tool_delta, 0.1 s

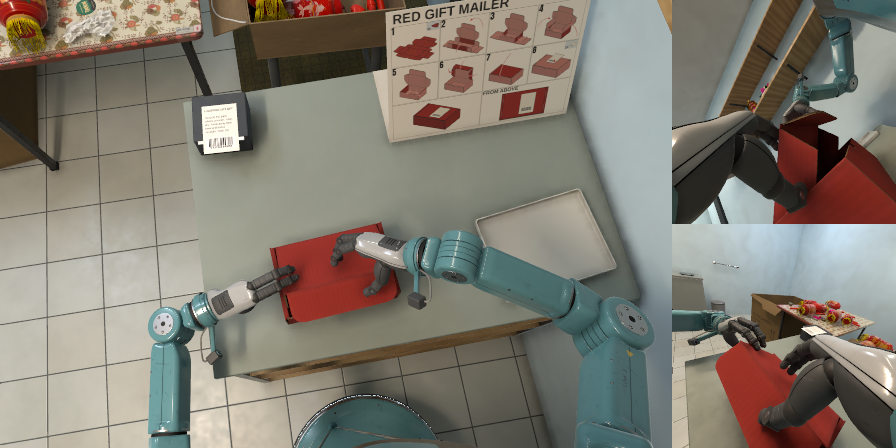R 31 994 219, -42 86 -31, -70 -9 71, 65, tips 15 6 124, 21 86 125, 4 87 125. L -101 1038 212, 79 45 43, -44 89 -12, 64, tips 15 -9 122, 21 -88 125, 4 -88 125. Base. Camera 1952, 0 95 30, 100 0 0

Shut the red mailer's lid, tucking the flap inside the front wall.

R488505518497499497499t500501500i500500500m500500500 L501505503500500500515t502516499i500502501m500500500 B500500500
